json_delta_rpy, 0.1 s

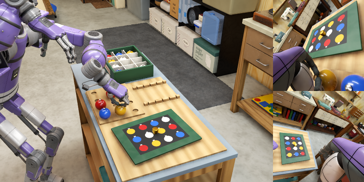R 489 -271 408, 0 0 -100, 100 0 0, 96, tips 15 -12 123, 21 106 124, 4 106 125, -13 107 122. L 616 -38 62, 7 24 -97, -99 12 -4, 0, tips 17 -35 105, 19 -57 107, 7 -43 72, -10 -40 64. Base. Camera 1016 -1058 825, -26 81 -53, 96 29 -2

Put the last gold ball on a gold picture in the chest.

{"left": {"position": {"x": -0.1, "y": 0.2, "z": 9.0}, "middle": {"middle_x": 0.0, "middle_y": -0.1, "middle_z": -1.7}, "ring": {"ring_x": 0.0, "ring_y": 0.0, "ring_z": -1.2}}}
